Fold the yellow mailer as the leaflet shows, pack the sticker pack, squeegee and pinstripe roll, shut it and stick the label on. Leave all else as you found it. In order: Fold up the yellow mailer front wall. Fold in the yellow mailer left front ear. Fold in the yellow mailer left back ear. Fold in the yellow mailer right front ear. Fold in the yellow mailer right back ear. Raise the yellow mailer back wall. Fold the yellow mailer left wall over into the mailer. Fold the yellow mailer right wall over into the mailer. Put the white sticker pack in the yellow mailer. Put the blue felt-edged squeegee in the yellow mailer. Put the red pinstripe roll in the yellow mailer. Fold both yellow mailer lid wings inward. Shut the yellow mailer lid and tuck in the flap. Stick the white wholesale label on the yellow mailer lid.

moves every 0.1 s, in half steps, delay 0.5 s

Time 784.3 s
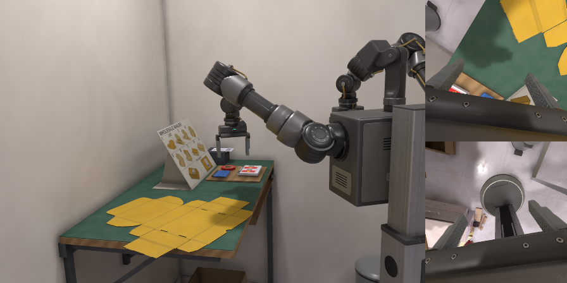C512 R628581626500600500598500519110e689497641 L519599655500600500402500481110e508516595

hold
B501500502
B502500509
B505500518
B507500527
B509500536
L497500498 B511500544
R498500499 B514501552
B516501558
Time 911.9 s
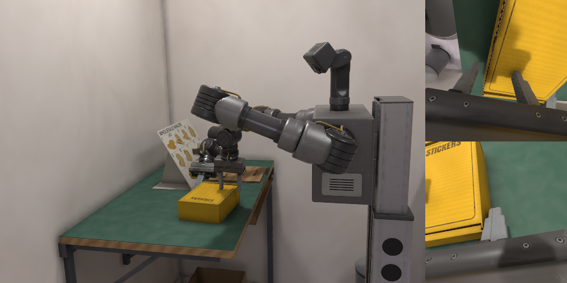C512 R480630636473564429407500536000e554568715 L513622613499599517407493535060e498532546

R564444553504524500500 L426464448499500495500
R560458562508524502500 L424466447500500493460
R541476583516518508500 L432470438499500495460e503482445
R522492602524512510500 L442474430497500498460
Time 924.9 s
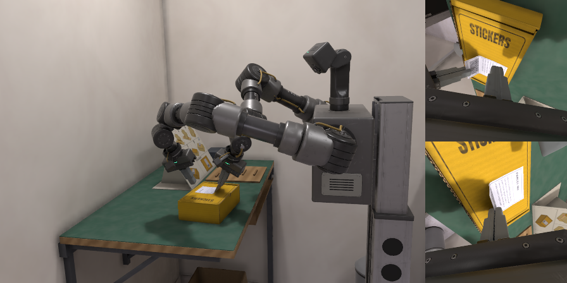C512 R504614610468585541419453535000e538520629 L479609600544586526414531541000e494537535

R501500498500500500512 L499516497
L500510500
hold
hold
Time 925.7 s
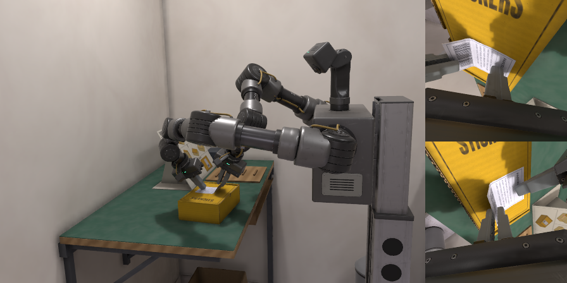C512 R504615610468585541419453535012e538520629 L488620616553579532418538543000e492550544

R552472562496500491540e539432552 L500502500498500503500e500490496
R546476586496500491500e551422563 L500484500492500514500
R540474592496502491500e543438575 L504464498484500526500
R528472592496502491500e531460591 L519470493480500533500
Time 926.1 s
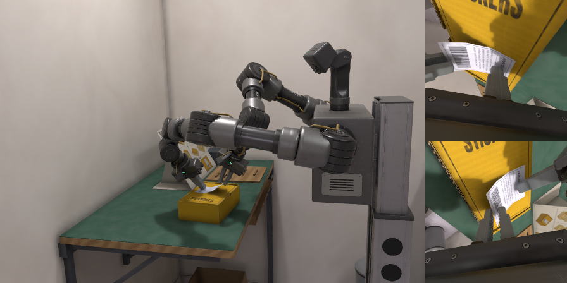C512 R507612609468585541419453535019e539519629 L488620616553579532418538543000e492550544

R515470595 L531492488479500534500
R507470597499500495500 L537514485481500531500
R505470596499500495500 L534520486483500527500
R504470598499500495500 L522520490490500517500
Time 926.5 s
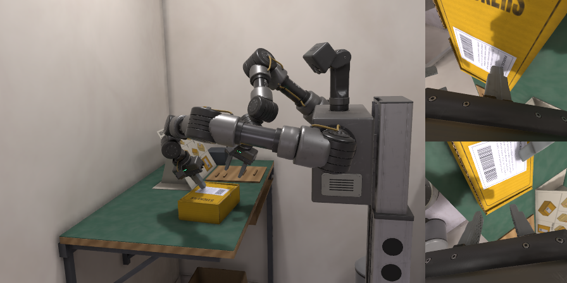C512 R517606621471588539417457535056e546506637 L488617616548583529416534542000e493547543

R505470596500500496500e548488590 L509518496
R505470596500500496500e553490583 L503520499
R506472587e549494577 L501518498
R504482556499502497500e531498549 L500512500
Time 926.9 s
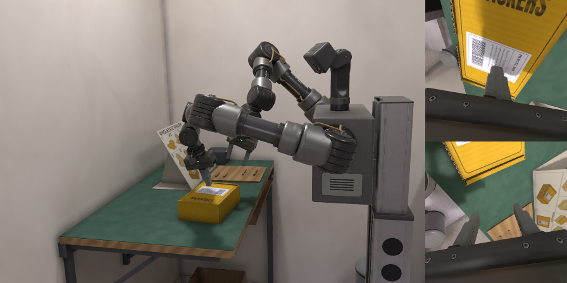C512 R521600641476590537415462536060e553499658 L494617614526595517409519538000e495539543

R502494520 L500502500
L500480500
L503458499499500502500
L516468493492500514500
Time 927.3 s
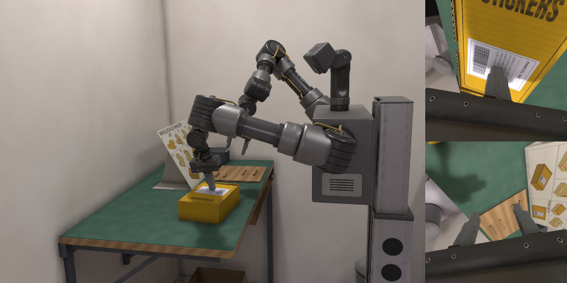C512 R522593662479591536414465536060e563497678 L496621613521597514408515537000e495539543

L532494489484500526500
L541514487481500531500
L537520485483500527500e526470539
L522522490490500517500e520476529
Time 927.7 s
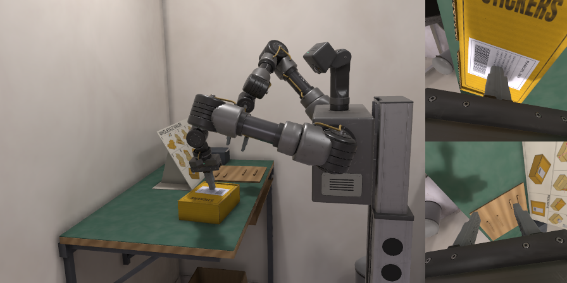C512 R522592667480591536414466537060e567497684 L496618613521597514408515537000e495539543

L508520495e510490515
L501518498
L500518500
L500512500
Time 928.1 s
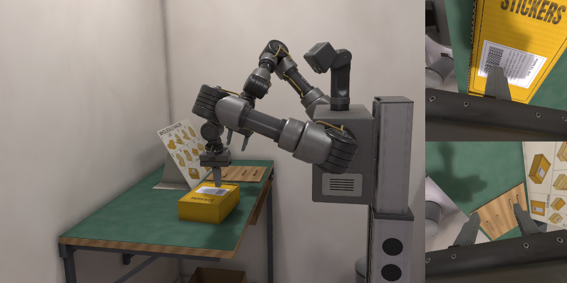C512 R522592667480591536414466537060e567497684 L502617611506600505407504536000e499532548

L500502500
L500480500
L498454496501500498540
L485432475507500497540
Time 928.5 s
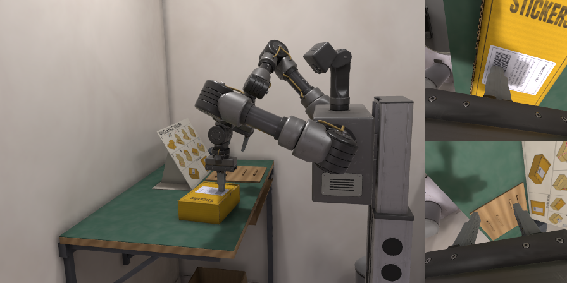C512 R522592667480591536414466537060e567497684 L505622609499600500407499536000e501530552

L470428449511500493540
L457438432515502490540e490472389
L451450423514500492540
L452458422513500494540
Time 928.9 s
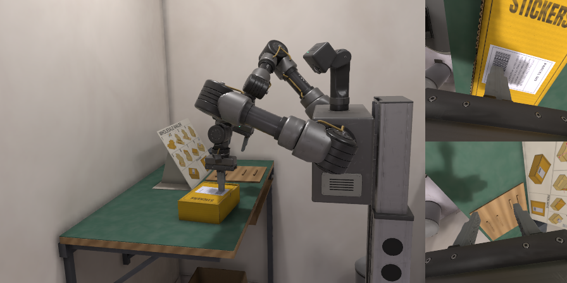C512 R522592667480591536414466537060e567497684 L505621609499600500407499536000e501529551

L450460421513500494540
L450464421513500494533
L446466419512500496500
L446466419512500496500e517496414
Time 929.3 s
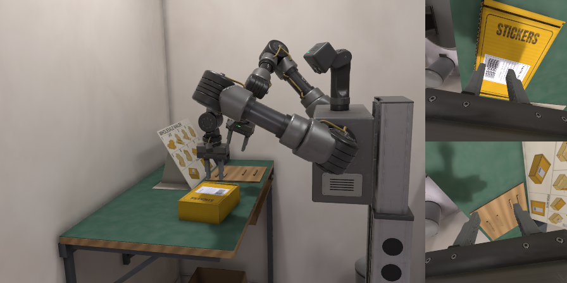C512 R522592667480591536414466537060e567497684 L498605598504600509407500537045e500522535

L452466424512500496500
L471478452
hold
L499500502500500500500
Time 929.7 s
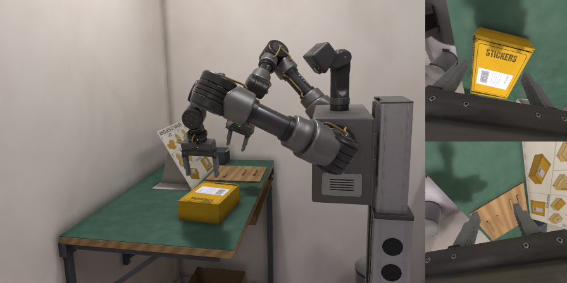C512 R522592667480591536414466537060e567497684 L487597581508598519407500537100e500522511

hold
hold
hold
L501500498
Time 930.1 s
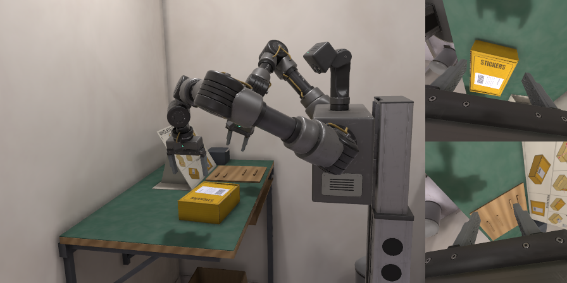C512 R522592666480591536414466537060e567497684 L478592568510596526407500537100e503521496

R500500500 L501500498
hold
hold
hold
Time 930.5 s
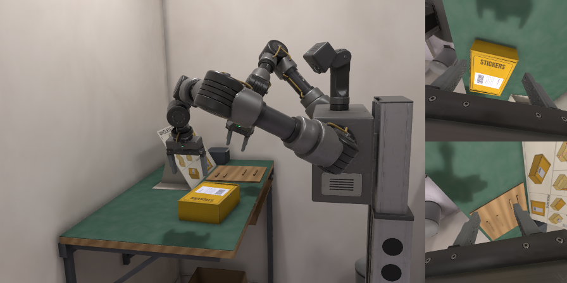C512 R522592667480591536414466537060e567497684 L478592569510596526407500537100e503521496

hold
hold
R500500500
hold
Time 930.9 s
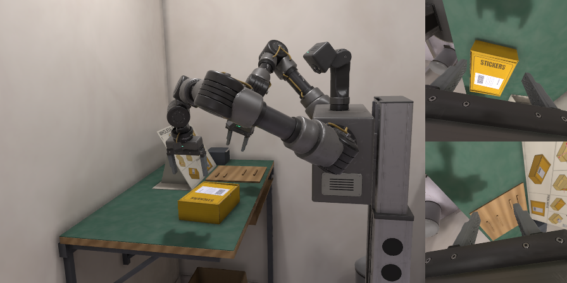C512 R522592667480591536414466537060e567497684 L478592568510596526407500537100e503521496

hold
hold
hold
hold
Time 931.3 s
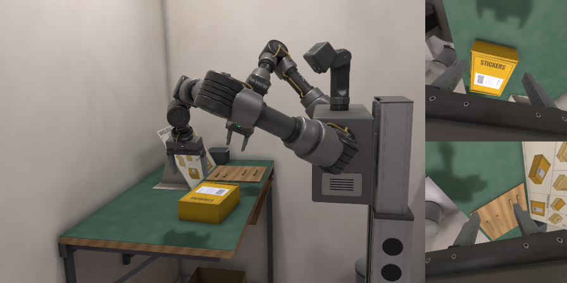C512 R522592667480591536414466537060e567497684 L478592568510596526407500537100e503521496

hold
hold
hold
hold
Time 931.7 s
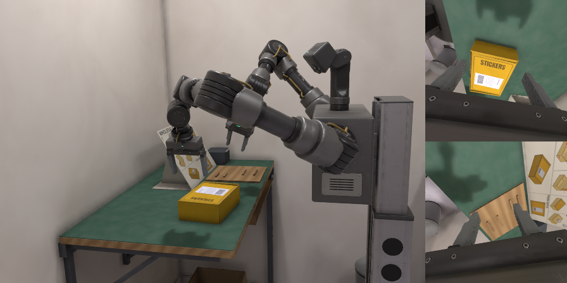C512 R522592666480591536414466537060e567497684 L478592568510596526407500537100e503521496

done
